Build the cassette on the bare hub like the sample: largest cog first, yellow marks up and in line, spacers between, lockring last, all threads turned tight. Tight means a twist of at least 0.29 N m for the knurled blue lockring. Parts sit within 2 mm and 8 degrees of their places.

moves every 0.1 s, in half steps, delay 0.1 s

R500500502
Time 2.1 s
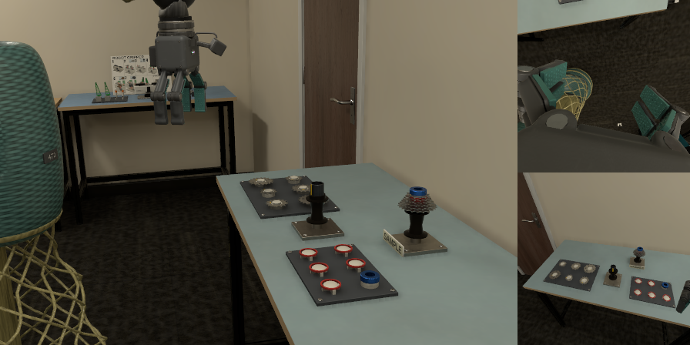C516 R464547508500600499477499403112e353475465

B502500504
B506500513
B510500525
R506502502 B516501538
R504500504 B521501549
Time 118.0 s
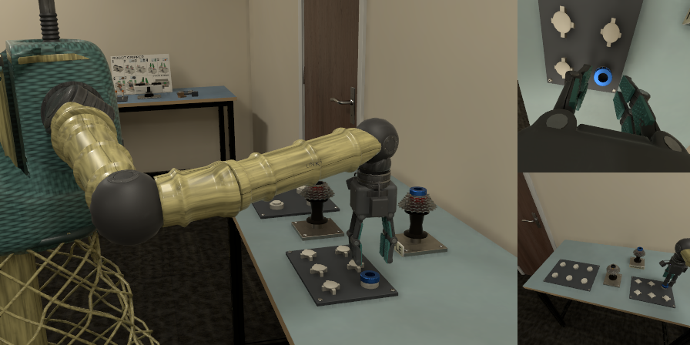C516 R555621513500600501599500511049e447572458

R498514506498484498500
hold
R495496510498500500500
hold
hold
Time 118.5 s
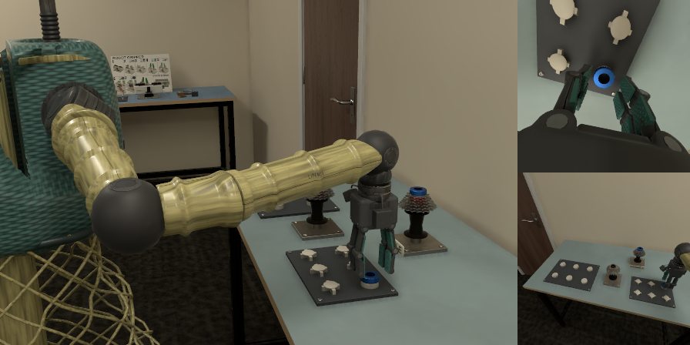C516 R555625512500600500598500521049e447572458

R498496506
hold
hold
hold
hold
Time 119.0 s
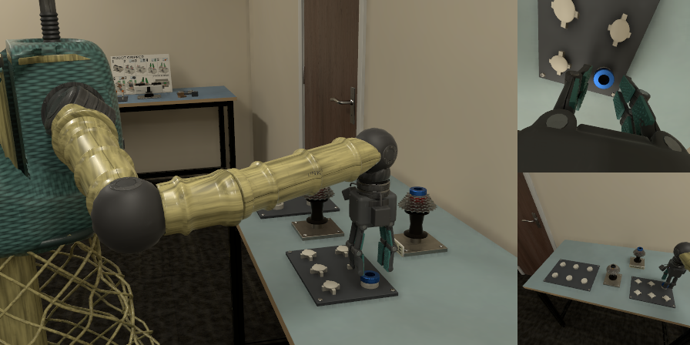C516 R554624513500600500598500521049e447572458

R500504500
hold
hold
hold
R500516500500500500496
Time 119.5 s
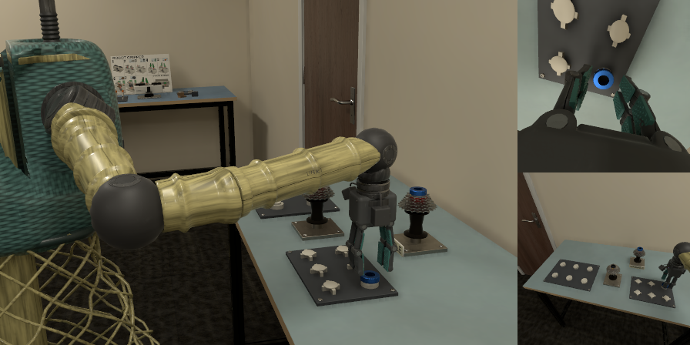C516 R554624513500600500598500521049e447572458

R502526500
R502528500
R500522500
R498514500
hold
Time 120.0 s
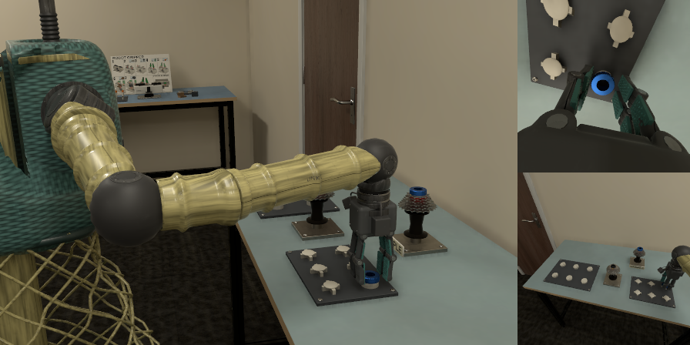C516 R555629513500600500598500521045e447572458

hold
R500498502500500500481
R500498502
hold
hold
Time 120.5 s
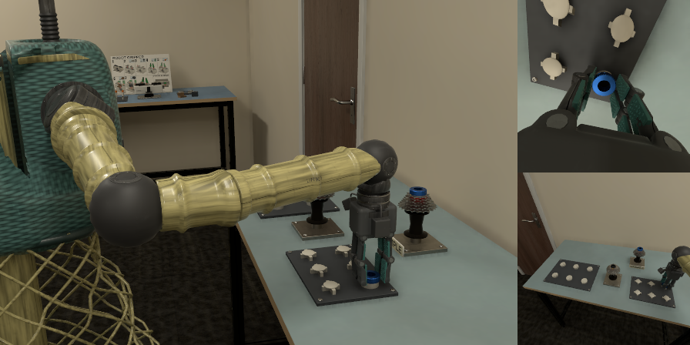C516 R555630513500600500598500521036e447572458

hold
hold
R500480502500492500500
R500458506500482500500
R497434516500466498500
R492420531500452500500
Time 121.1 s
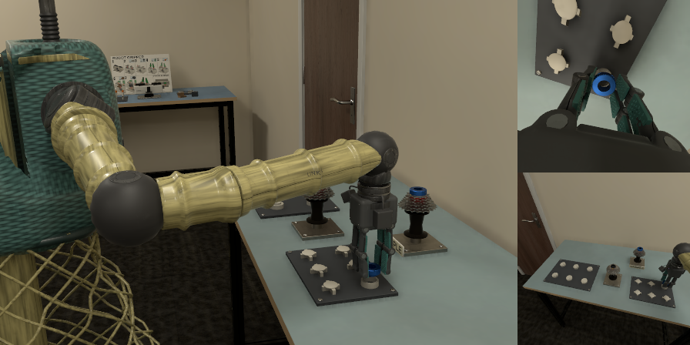C516 R555624514500600500595500530035e447572458

R486418553498448500500
R482426575498448500500
R477440589500446500500
R475450598500446502500
R474462604500446502500
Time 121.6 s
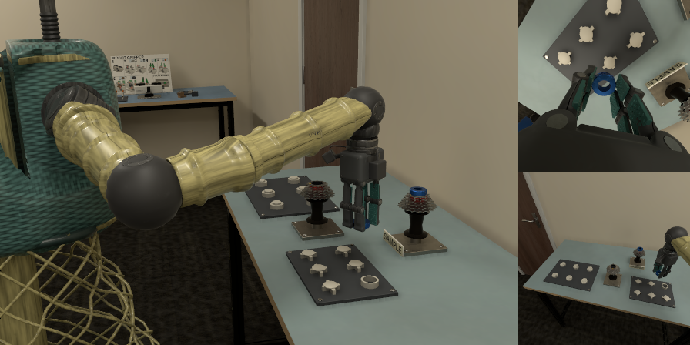C516 R551605530501600500569500572035e453564460

R474472606500446500500
R474482606502446500500
R474486604502446502500
R476492603502446502500
R476496601502446500500
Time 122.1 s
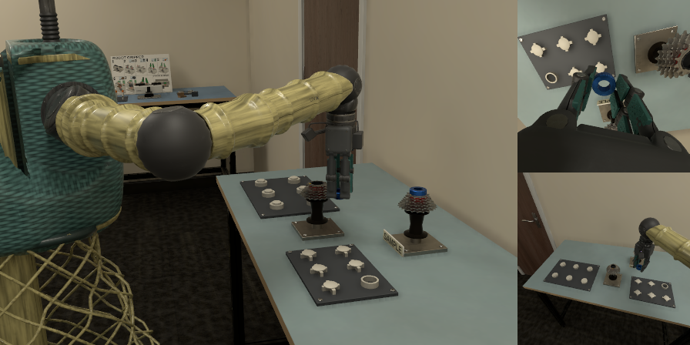C516 R544598559500600499525501597035e465548468

R477500599502446500500e539460535
R479502595502446500500e543464539
R482508585504448502500e543458545
R484512575504450502500e539462543
R486512559502456500500
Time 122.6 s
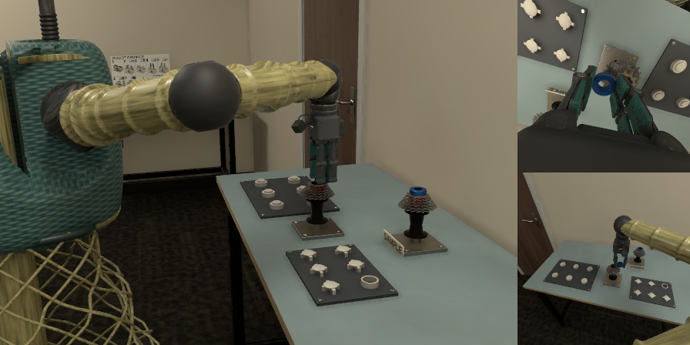C516 R538598585500600499475501597035e477534479

R489512543502466500500
R495508520502482500500
hold
R500502498
R498500502
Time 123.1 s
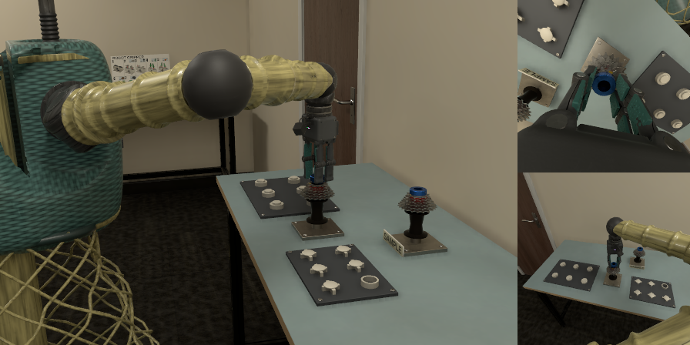C516 R536600592500600500455500589035e482530485

hold
hold
hold
hold
hold
